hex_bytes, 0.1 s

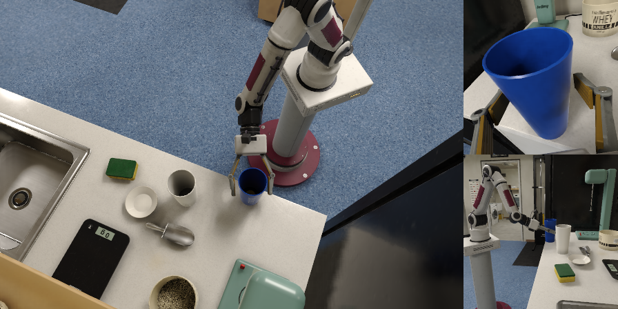R 66 982 282, 3 39 -92, -100 0 -3, 104. Camera 1064, 0 92 38, 100 0 0

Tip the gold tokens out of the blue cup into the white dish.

7FF7FC8038008008008E8
